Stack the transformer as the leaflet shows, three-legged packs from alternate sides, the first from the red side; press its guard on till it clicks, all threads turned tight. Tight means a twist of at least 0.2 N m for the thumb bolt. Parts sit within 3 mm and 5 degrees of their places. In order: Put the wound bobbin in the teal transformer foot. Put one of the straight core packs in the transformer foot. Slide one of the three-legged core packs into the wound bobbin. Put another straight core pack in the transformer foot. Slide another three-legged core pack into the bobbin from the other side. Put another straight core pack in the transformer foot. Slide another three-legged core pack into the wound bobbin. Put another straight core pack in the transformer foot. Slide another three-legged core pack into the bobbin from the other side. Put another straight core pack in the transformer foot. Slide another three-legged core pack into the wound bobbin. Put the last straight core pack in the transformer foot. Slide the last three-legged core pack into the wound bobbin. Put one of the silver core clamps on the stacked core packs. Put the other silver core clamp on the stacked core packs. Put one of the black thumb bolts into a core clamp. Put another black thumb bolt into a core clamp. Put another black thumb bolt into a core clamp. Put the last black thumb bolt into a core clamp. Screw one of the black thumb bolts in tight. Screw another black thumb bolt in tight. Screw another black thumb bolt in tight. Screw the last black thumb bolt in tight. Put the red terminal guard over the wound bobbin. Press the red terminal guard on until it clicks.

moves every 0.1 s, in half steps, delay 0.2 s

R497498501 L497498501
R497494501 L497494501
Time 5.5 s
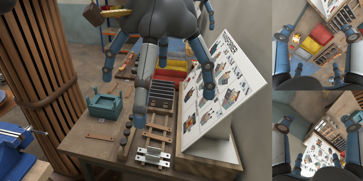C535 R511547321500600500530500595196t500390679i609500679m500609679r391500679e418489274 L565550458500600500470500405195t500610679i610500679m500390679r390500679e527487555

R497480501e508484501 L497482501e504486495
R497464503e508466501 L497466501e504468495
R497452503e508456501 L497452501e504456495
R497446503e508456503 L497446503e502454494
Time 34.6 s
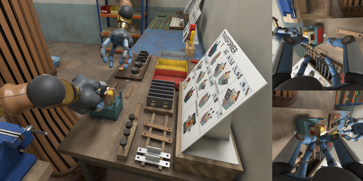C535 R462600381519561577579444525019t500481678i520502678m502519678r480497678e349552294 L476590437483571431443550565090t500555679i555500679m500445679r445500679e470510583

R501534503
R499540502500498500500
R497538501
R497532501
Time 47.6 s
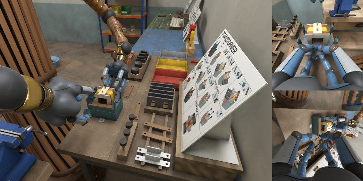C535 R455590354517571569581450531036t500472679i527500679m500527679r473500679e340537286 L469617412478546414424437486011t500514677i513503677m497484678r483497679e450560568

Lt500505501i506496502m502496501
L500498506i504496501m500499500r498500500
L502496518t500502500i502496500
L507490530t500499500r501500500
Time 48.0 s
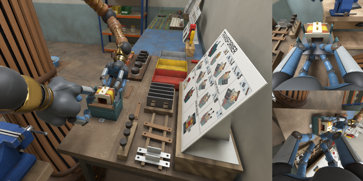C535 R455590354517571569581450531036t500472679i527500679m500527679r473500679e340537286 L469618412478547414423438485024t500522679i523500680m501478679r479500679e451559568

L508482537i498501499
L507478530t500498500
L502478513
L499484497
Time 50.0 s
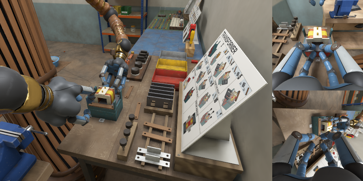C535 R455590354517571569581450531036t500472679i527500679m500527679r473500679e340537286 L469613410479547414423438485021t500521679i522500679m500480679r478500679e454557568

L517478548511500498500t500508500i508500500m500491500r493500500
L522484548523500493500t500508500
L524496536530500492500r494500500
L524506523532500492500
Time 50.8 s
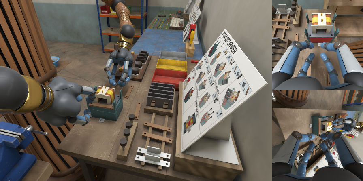C535 R455590354517571569581450531036t500472679i527500679m500527679r473500679e340537286 L478612425484574435419453466039t500529679i529500679m500470679r471500679e470538571

L521512518533500490500
L521512518533500490500
L519512517535500491500
L519512517535500491500
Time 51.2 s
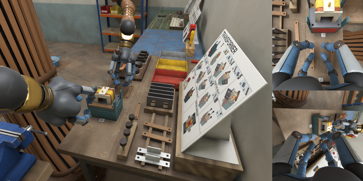C535 R455590354517571569581450531036t500472679i527500679m500527679r473500679e340537287 L482615429488588454416466457039t500529679i529500679m500470679r471500679e479532564

L518512515535500491500e558466431
L519512517535500491500
L519514517533500490500
L518512515530500492500
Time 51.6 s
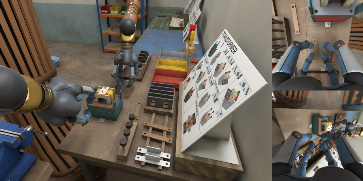C535 R455590354517571569581450531036t500472679i527500679m500527679r473500679e340537287 L487618433494597478415484450039t500529679i529500679m500470679r471500679e491525552

L512508513523500493500
L506504508515502494500
L502502505507500498500
hold
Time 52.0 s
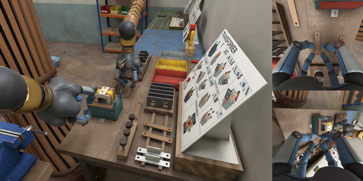C535 R455590354517571569581450531036t500472679i527500679m500527679r473500679e340537287 L491621437500600498414498448039t500529679i529500679m500470679r471500679e499521539

hold
hold
hold
L499516502e502502494
L499534504
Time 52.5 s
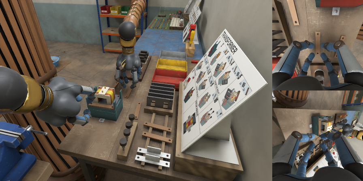C535 R455590354517570569581450531036t500472679i527500679m500527679r473500679e340537287 L492621437500600500414500448039t500529679i529500679m500470679r471500679e500521537

L497536503
L497532503
L497526501
L499520502
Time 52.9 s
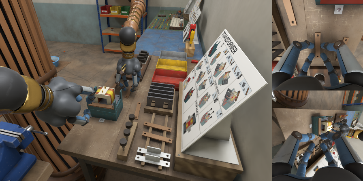C535 R455590354517570569581450531036t500472679i527500679m500527679r473500679e340537287 L491628437500600500414500448039t500529679i529500679m500470679r471500679e500523536

L499512504
hold
hold
Lt500497500i497500500m500503500r502500500
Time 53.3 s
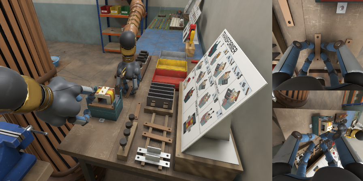C535 R455590354517570569581450531036t500472679i527500679m500527679r473500679e340537287 L491632437500600500414500448039t500529679i529500679m500471679r471500679e499526535

Lt500494500i495500500m500505500r505500500
Lm500506500
Lt500494500i495500500m500506500r505500500
Lt500497500i495500500m500506500r505500500
Lt500500499i495500500m500501500r505500500
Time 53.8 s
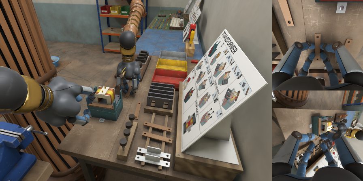C535 R455590354517570569581450531036t500472679i527500679m500527679r473500679e340537287 L491632437500600500414500448029t500524679i525500679m500475679r475500679e499526535

Li497501500m500500499r505500500
Lt500495498i496501498m500506497r503500498
Lt500492497i492501495m500511495r507500495
Lt500493498m500510496
L497500501
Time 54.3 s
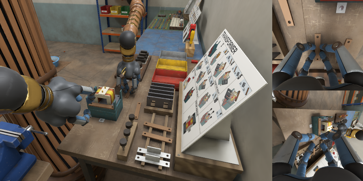C535 R455590354517570569581450531036t500472679i527500679m500527679r473500679e340537287 L491632437500600500414500448026t500522678i522499680m500477679r478500680e499526535

L499490502
L499478502e508484496
L499474502
L499476502
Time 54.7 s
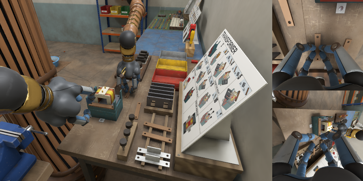C535 R455590354517570569581450531036t500472679i527500679m500527679r473500679e340537287 L491631437500600500414500448018t500519678i520498678m502481678r480502677e499526536

L499484502
hold
hold
hold
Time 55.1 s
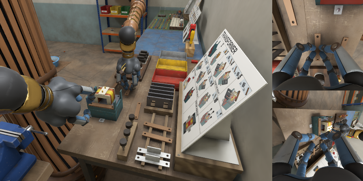C535 R455590354517570569581450531036t500472679i527500679m500527679r473500679e340537286 L491626437500600500414500448018t500519678i520498678m502481678r480503677e500523536

hold
L494492498496508499500
L489486494490518499500
L486482491486524497500
L483480488484528497500
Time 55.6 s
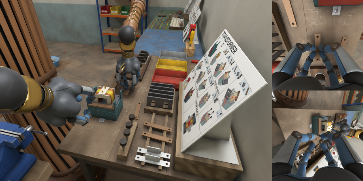C535 R455590354517570569581450531036t500472679i527500679m500527679r473500679e340537286 L491625436500600498412499452018t500519678i520498678m502481678r480503677e500522536

L484478486482530498500e496484524
L484478486480530497500e495480526
L483478488480532497500
L483478488482532498500
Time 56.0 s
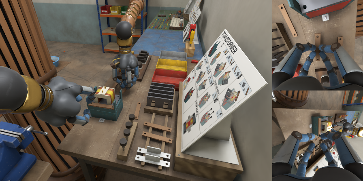C535 R455590354517570569581450531036t500472679i527500679m500527679r473500679e340537287 L487620432501599483403496476018t500519678i520498678m502481678r480503677e498519542

L486478487480530497500
L484478484480530497500
L484478486480530495500
L482478485481530493500e497484516
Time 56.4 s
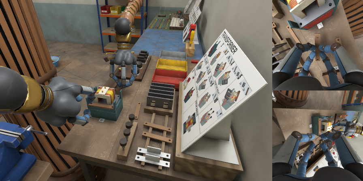C535 R455590354517570569581450531036t500472679i527500679m500527679r473500679e340537287 L484616428497595469400497500018t500519678i520498678m502481678r480503677e497516548

L482478485479530493500e497482516
L484478486479528493500e496482518
L484478486480528491500
L482478485478528490500
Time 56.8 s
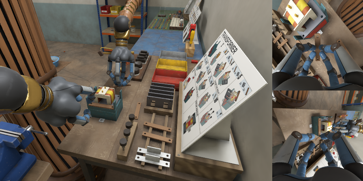C535 R455590354517570569581450531036t500472679i527500679m500527679r473500679e340537287 L481612424495591458402504521018t500519678i520498678m502481678r480503677e496514551

L482478485478528490500
L484480486479528488500
L484480486479526486500
L484478486477524486500e501482504
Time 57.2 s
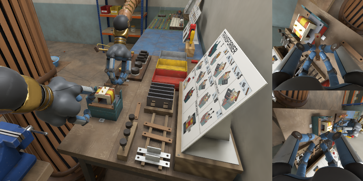C535 R455590354517570569581450531036t500472679i527500679m500527679r473500679e340537287 L477606419491583444411518542018t500519678i520498678m502481678r480503677e494510555

L482478485477524486500e501484503
L482480485477526486500
L484480484477526486500
L484480484477524486500
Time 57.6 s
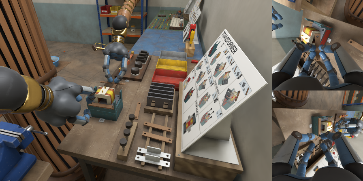C535 R455590354517570569581450531036t500472679i527500679m500527679r473500679e340537287 L473602415488574433423536554018t500519678i520498678m502481678r480503677e494507556

L484480486477524486500
L485484488479522486500
L490502492486516491500
L493518495493508495500
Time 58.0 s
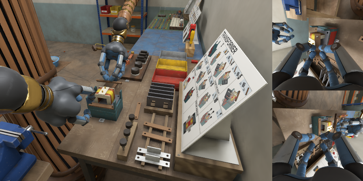C535 R455590354517571569581450531036t500472679i527500679m500527679r473500679e340537287 L470598411483565426437551559018t500519678i520498678m502481678r480503677e496504555

L496516499
hold
hold
hold
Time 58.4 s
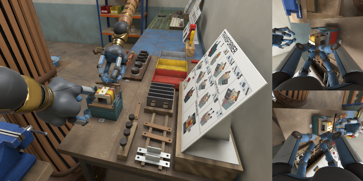C535 R455590354517571569581450531036t500472679i527500679m500527679r473500679e340537287 L469600410481562424442556560018t500519678i520498678m502481678r480503677e497504553

hold
L500514500499504502500
L501532498499506502500
L501542498
L497544501
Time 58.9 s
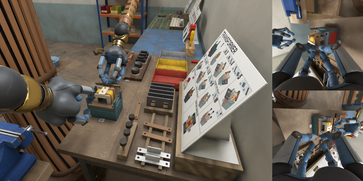C535 R455590354517571569581450531036t500472679i527500679m500527679r473500679e340537287 L469604410479562424443555561018t500519678i520498678m502481678r480503677e499503549

L497534503
L499524504500500500500r505497498
L497512503t500499499i498502499m498502499r502497499
Lt500504500i503502500m498496500r497497500
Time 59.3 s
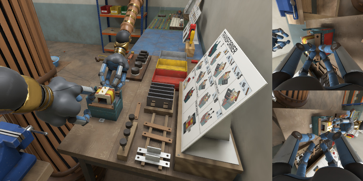C535 R455590354517571569581450531036t500472679i527500679m500527679r473500679e340537287 L469611410478561424443555561018t500519678i520498678m502481678r480503677e499508547

Lt500508501i507502501m498492501r493497501
Lt500508501i508502501m498491501r493497501
Li506501501m499494501
Lr498500501
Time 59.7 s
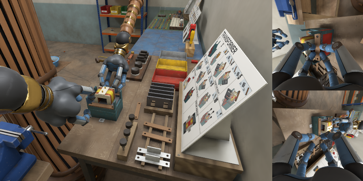C535 R455590354517570569581450531036t500472679i527500679m500527679r473500679e340537287 L469612410478561424443555561031t500526679i525500678m500475678r475500678e499509547

Li501500500
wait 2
R512502508498506506500t500505500i495500500m500495500r505500500 L503488516
R526504516496514511500 L507478534
R538504524494520517500t500505500i495500500m500495500r506500500 L511464553503500499500
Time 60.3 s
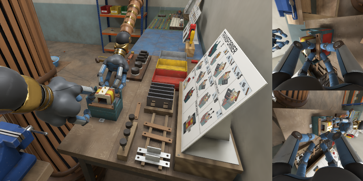C535 R455590354517571569581450531035t500473679i527500679m500527679r473500679e342536286 L469612410478561424443555561035t500527679i528500678m500473679r473500679e499507547

R548504527493526521500t500501499i498500499m500498499r502500499e568480481 L514452564504500499500
R551506529492528523500t500504498i493500497m500494497r507500497e576478482 L514446568507498498500
R553506529493528521500t500502500i498500500m500498500r501500500e580482488 L514444564510498497500
R551506529491528520500t500502499i496500498m500497498r504500498 L511444559510498497500
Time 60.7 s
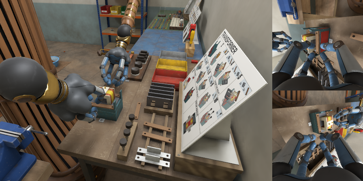C535 R463592358517575563590462520025t500478679i523500679m500523679r479500679e351534284 L472605420479563425443554562035t500528679i528500678m500473679r473500679e499494552

R552506527491530520500t500506497i492500496m500492496r509500495 L509448554510498497500
R551506529493530519500t500500501i501500501m500500501r499500501 L505462540508500496500
R551508529493530519500t500501500i499500500m500499500r501500500 L504478525505500498500
R552508527492530518500t500504498i494500497m500495497r505500497 L500490511
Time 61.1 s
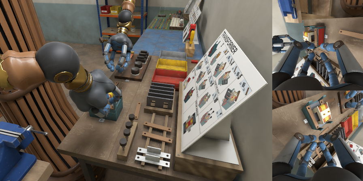C535 R476594364517582555598479502017t500481677i517500676m500518676r484500676e369530282 L475593433482569430443551564035t500528679i528500678m500473679r473500679e495471556

R553506529492530518500t500498501i503500502m500503502r496500502
R553506529492530516500t500497502e588482516
R551508529492530516500r493500504e586482519
R552508527490532516500e584492527
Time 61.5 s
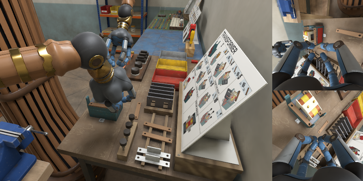C535 R488596370515587547598494480011t500484676i514500675m500515675r487500675e387528284 L476590437483571431444550566035t500527679i528500678m500473679r473500679e494464556

R551506529490532516500e582492531
R551506529491532514500
R551506529491532514500
R552508527491530514500
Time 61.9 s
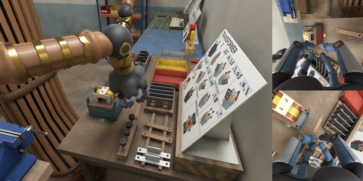C535 R500598376513592537590505457020t500480679i520500679m500520679r480500679e406525289 L476590437483571431444550566035t500527679i528500678m500473679r473500679e494464556

R552508527491530514500
R552508527491532514500e576488550
R552508527490532511500e575484552
R551506529490532511500
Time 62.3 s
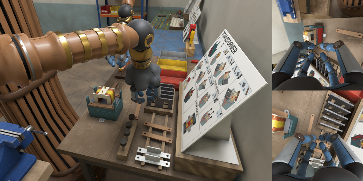C535 R512601381509595528577511437021t500480679i520500679m500520679r480500679e422523298 L476590437483571431444550566035t500527679i528500678m500473679r473500679e494464556

R546506525492530512500
R534502518493522508500
R519502511495514502500
R507500505498506499500
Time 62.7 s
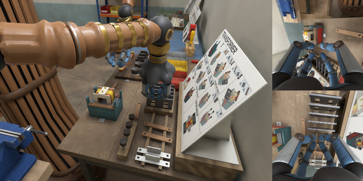C535 R525603388504598519556513418021t500480679i520500679m500520679r480500679e440520312 L476590437483571431444550565035t500527679i528500678m500473679r473500679e494464556

R500498500
hold
hold
hold
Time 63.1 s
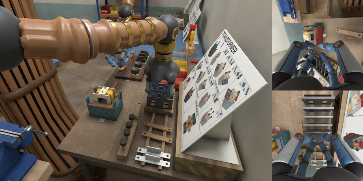C535 R527603389504598517552513415021t500480679i520500679m500520679r480500679e441520314 L476590437483571431444550565035t500527679i528500678m500473679r473500679e494464556

hold
hold
R498500495
L495498496
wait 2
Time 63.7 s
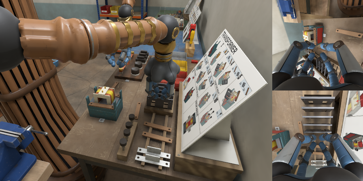C535 R527603389504598517552512416021t500480679i520500679m500520679r480500679e441520314 L476590437483571431444550565035t500527679i528500678m500473679r473500679e494464556

L498500499
R497498501
R500504513
R503514522
R503524527
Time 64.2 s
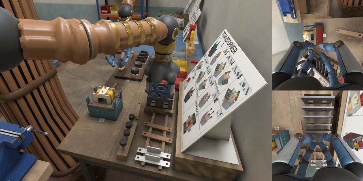C535 R527603389504598517552512416021t500480679i520500679m500520679r480500679e441520314 L476590437483571431444550565035t500528679i528500678m500473679r473500679e494464556

R504532525e518512527
R501536515500502500500
R497534503
R496528499
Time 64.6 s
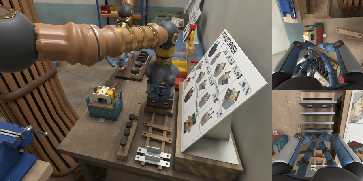C535 R528610394504598517552513416021t500480679i520500679m500520679r480500679e444523318 L476590437483571431444550565035t500527679i528500678m500473679r473500679e494464556

R496520499
R496510501
R498502499
hold
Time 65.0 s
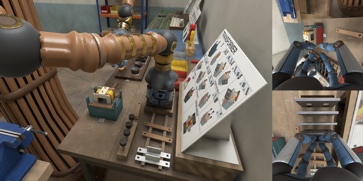C535 R528616395504598517551513415021t500480679i520500679m500520679r480500679e443526320 L476590437483571431444550566035t500527679i528500678m500473679r473500679e494465556

Rt500505500i495500500m500495500r505500500
hold
Rt500505500i494500500m500495500r506500500
Rt500500499i494500500r501500500
Rt500504497i493500496m500493496r507500496
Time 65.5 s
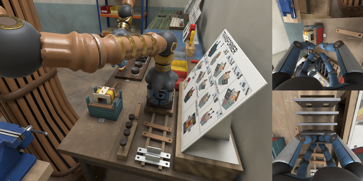C535 R528616395504598517552513415014t500484679i517500680m500517679r483500680e443527320 L476590437483571431444550565035t500527679i528500678m500473679r473500679e494465556

Rt500509495i487500492m501487492r513499492
Rt500513493i483501488m501482488r519499488
Rt500511494i485502490m502484490r517498490
R496486499i486503491m502485491
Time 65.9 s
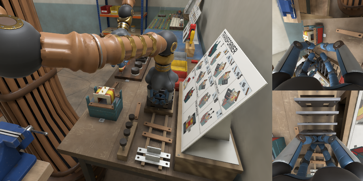C535 R528616395504598517551513415010t500485678i514499679m499515678r485501678e443527320 L476590437483571431444550565035t500527679i528500678m500473679r473500679e494465556

R496468499r515497491
R494450498m503486492r515496491e503476491
R489436496504500499500e498472482
R476426490511500498500e475480462
